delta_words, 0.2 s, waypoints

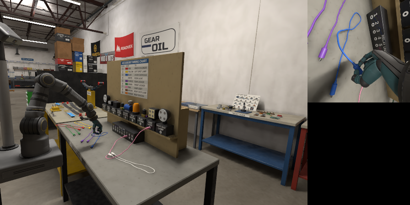R -404 431 1158, 10 90 -43, 54 31 78, 3, tips 15 27 90, 16 49 92, 5 38 53. Base. Camera 1383, 1 15 99, 100 -4 0

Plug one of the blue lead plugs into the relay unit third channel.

R left 19 down 4 away 47 tipaway 5 ccw 28 tipleft 4 close 3t502516491i502485490m500500500 B500500500
